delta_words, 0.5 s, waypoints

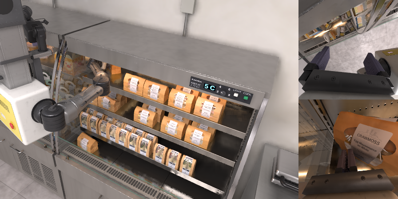R -289 785 1675, 39 45 81, 90 0 -43, 4. L -696 540 1464, 10 99 10, 45 4 -89, 94. Base. Camera 2065, 3 54 84, 100 -6 0

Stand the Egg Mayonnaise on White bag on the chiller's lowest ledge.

R right 1 up 1 tipaway 0 open 3 L right 0 tipaway 0 B500500500
